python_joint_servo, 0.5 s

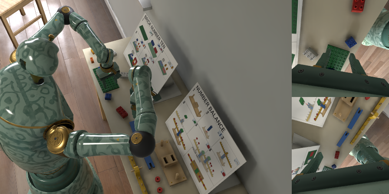R joints 129 45 -100 113 -106 110 -93, 461 -190 247, 0 1 -100, -83 -55 -1, 110. L joints 114 34 -113 117 114 -84 15, 447 131 79, 1 0 -100, -100 1 -1, 55. Torso joints 226. Base. Camera 94 -888 1374, 29 52 -80, 86 -51 -2
right.servo_j([2.252, 0.793, -1.752, 1.978, -1.844, 1.915, -1.619])
right.gripper.move(0.110)
left.servo_j([1.982, 0.595, -1.969, 2.036, 1.990, -1.473, 0.263])
left.gripper.move(0.055)
torso.move(0.226)
base.move(0.000, 0.000, 0.000)

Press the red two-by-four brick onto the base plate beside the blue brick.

right.servo_j([2.219, 1.168, -1.846, 2.012, -2.016, 1.951, -1.258])
left.servo_j([1.937, 0.202, -1.940, 1.850, 2.010, -1.425, 0.541])
